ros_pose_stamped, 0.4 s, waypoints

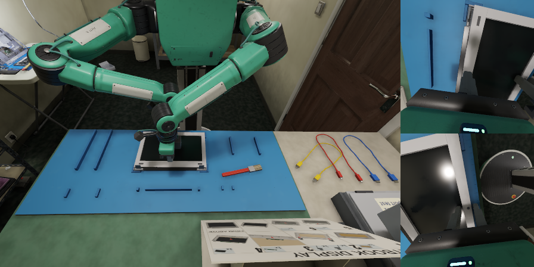R 400 -126 31, -1 0 -100, -99 10 1, 30. L 571 -144 63, 1 0 -100, -100 10 -1, 0. Base. Camera 989 -106 640, -68 12 -72, 13 99 5
right_pose: {position: {x: 0.3999, y: -0.1256, z: 0.0309}, orientation: {x: 0.669, y: -0.743, z: -0.003, w: 0.001}}
right_gripper: {position: 0.0299}
left_pose: {position: {x: 0.5709, y: -0.1435, z: 0.0627}, orientation: {x: -0.671, y: 0.741, z: -0.003, w: 0.004}}
left_gripper: {position: 0.0000}
base: {forward: 0.0000, left: 0.0000, turn_left: 0.000}

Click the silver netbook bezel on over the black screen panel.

right_pose: {position: {x: 0.3997, y: -0.1255, z: 0.0395}, orientation: {x: 0.669, y: -0.743, z: -0.003, w: 0.001}}
left_pose: {position: {x: 0.5709, y: -0.1434, z: 0.0623}, orientation: {x: -0.671, y: 0.741, z: -0.003, w: 0.004}}
base: {forward: 0.0000, left: -0.0001, turn_left: 0.000}
